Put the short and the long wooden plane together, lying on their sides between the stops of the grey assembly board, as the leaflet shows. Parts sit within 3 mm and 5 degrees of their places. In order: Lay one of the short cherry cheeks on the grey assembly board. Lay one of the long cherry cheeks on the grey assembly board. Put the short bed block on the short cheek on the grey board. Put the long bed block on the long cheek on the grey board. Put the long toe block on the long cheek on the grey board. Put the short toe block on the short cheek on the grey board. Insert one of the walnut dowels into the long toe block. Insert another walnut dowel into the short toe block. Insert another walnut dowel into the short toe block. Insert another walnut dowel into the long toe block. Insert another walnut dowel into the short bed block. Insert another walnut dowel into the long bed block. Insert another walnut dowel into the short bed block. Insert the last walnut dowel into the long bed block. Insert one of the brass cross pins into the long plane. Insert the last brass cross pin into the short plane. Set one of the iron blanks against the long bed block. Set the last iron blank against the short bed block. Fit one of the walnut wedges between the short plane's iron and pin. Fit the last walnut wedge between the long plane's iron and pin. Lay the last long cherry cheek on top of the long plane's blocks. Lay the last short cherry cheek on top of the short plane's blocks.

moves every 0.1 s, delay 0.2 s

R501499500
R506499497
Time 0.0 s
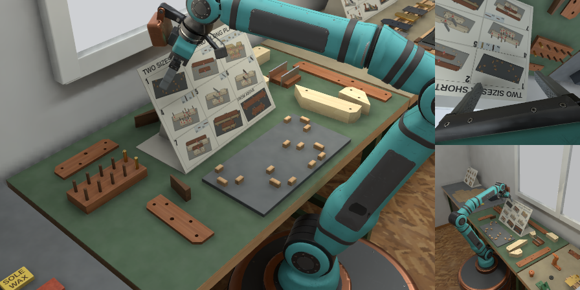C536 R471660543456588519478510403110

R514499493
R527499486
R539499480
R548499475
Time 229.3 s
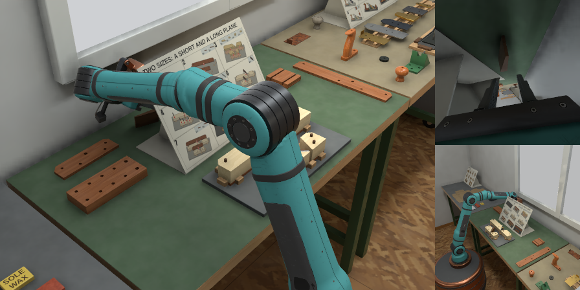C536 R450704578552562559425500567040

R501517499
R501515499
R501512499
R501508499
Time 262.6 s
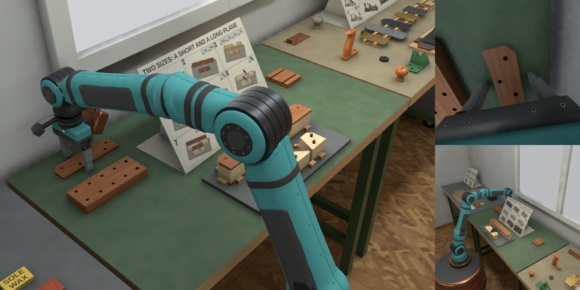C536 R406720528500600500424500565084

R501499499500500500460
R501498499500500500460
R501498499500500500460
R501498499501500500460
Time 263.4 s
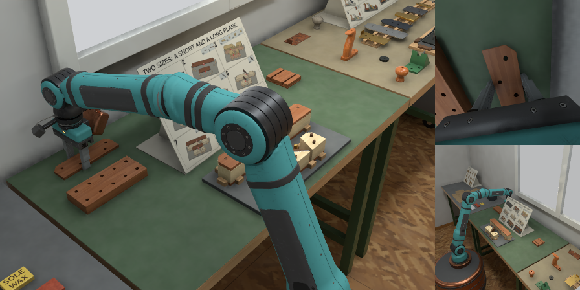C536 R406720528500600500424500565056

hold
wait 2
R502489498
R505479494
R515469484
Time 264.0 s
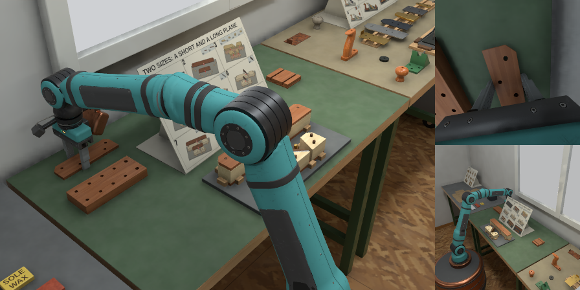C536 R406720528500600500424500565056

R525467473
R534470463
R539474457
R541478455
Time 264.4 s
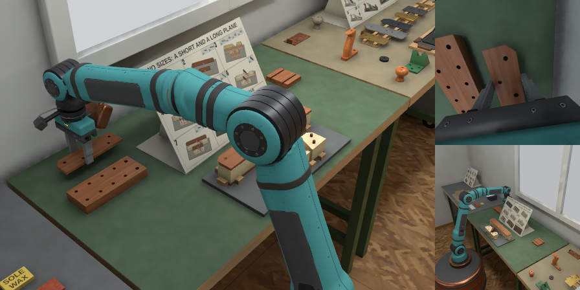C536 R413709520500600501424499565056

R543479455
R545480457
R547481459
R551482464
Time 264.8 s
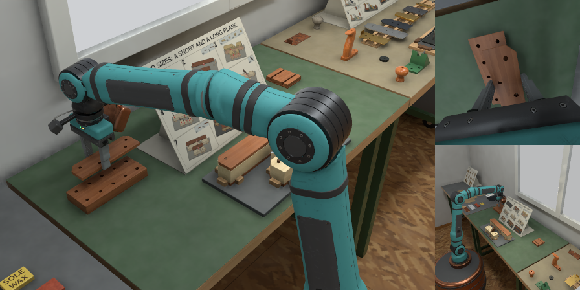C536 R429702503500600501424499565056

R554484469
R559487477499501500500
R561490485
R563494494
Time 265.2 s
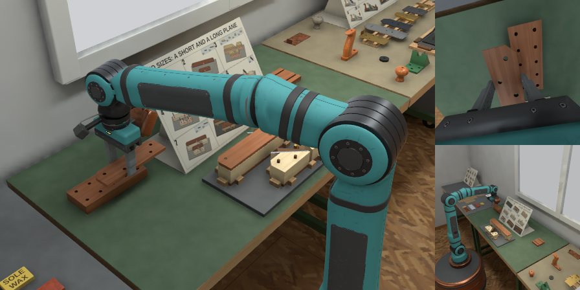C536 R449696492499600500424499565056

R564497502500501499500
R564500508
R563501513501501499500
R563501516
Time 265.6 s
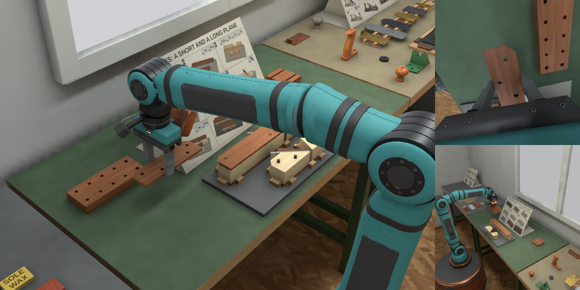C536 R472695491499600499425500566056

R563500518
R563500518
R562499519
R562499520
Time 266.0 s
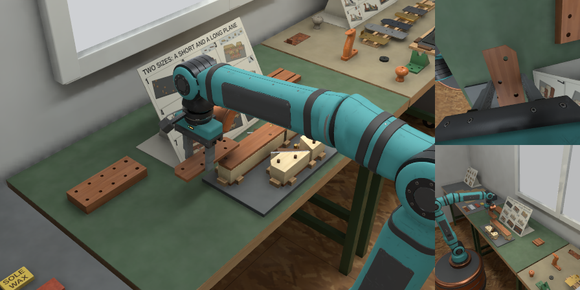C536 R495696497499600500425499566056

R562498521
R562498522
R562497522
R562497523
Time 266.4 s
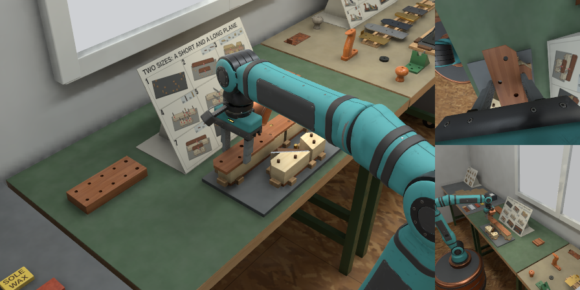C536 R518696505499600500425499566056

R561498523
R556501521
R549506518
R533512513
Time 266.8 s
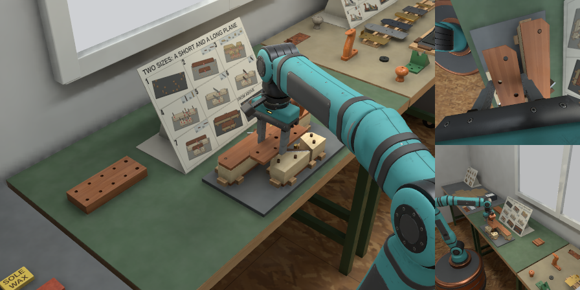C536 R540695513499600500425499566056

R519515508
R508511504
hold
hold
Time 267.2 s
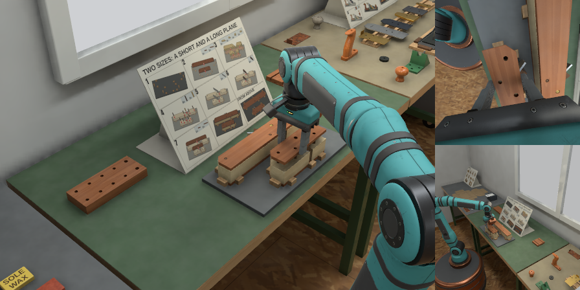C536 R548700516500600500425500566056

hold
R501501500
R501504500500501500500
R501505500
R501504499
R501503499
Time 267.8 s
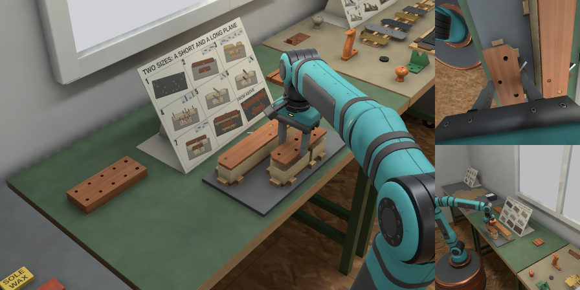C536 R549702517500600500425500567056

R501503499
R501503499
R501503499
R501504499
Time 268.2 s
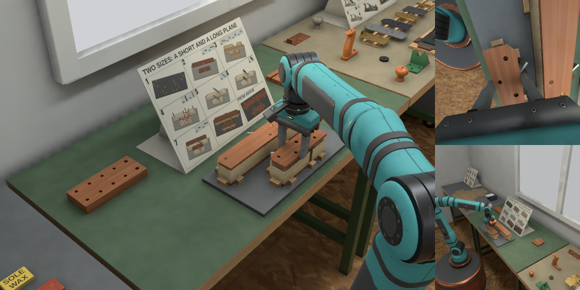C536 R549703517500600500426500567056

R501504500
R501503500
hold
hold
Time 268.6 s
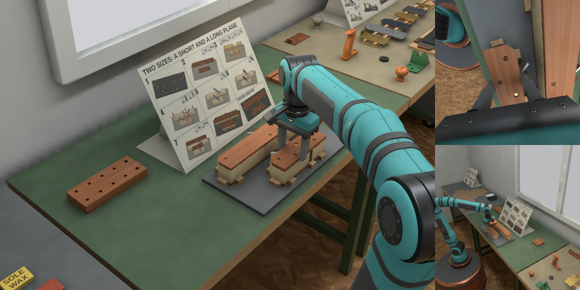C536 R549705517500600500426500567056

R501500499500500500511
hold
hold
hold
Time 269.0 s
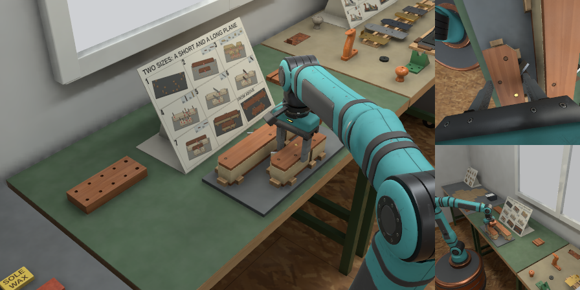C536 R549705516500600500426500567067

R500497499
R500493500
R501486500
R501479500
R502471498
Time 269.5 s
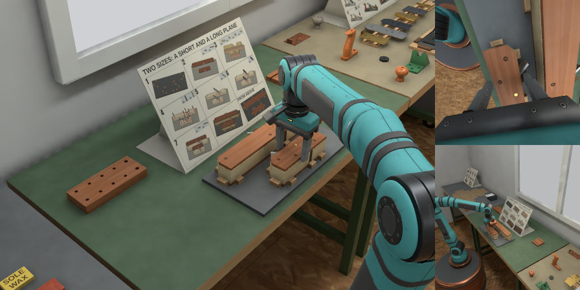C536 R548703517500600500426500567067

R504463496
R507458494
R508458493
R508463493
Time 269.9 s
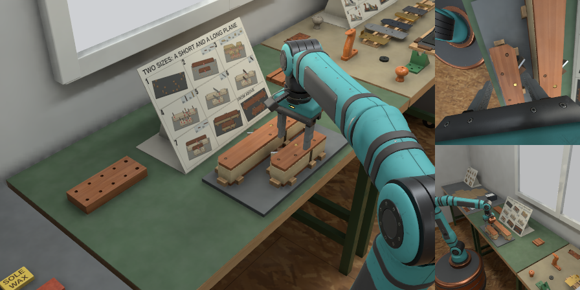C536 R549691516500600500426500567067

R507470494
R506479495
R504487497
hold
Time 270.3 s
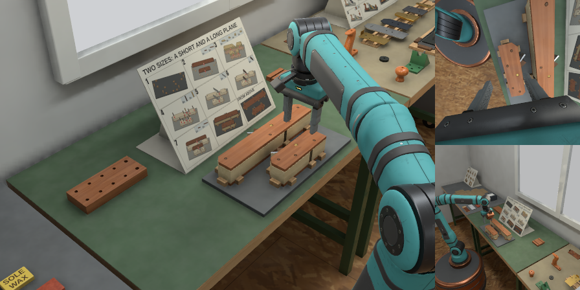C536 R552679513500600500426500567067

R502497499
hold
R501499499
hold
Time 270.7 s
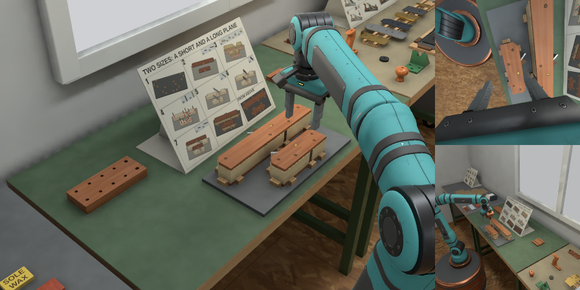C536 R552678513500600500426500567067

hold
hold
hold
hold
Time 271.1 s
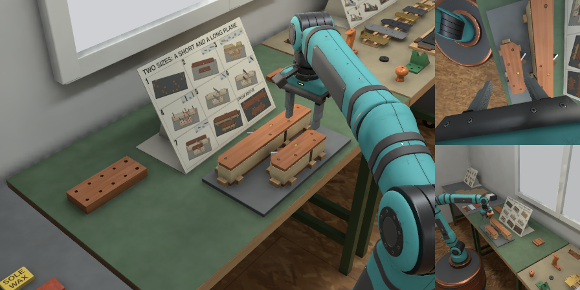C536 R552678513500600500426500567067

hold
hold
hold
hold
